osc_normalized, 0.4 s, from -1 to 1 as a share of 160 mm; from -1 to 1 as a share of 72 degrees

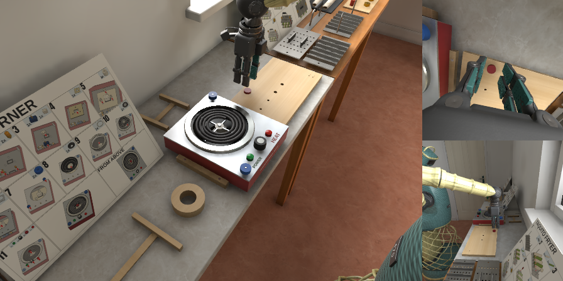R 713 -343 75, -1 1 -100, -1 -100 -1, 36. Camera 355 397 664, 37 -57 -74, -83 -56 1

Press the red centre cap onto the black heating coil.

[-0.043, 0.000, -0.062, 0.000, 0.000, 0.000, 0.36]
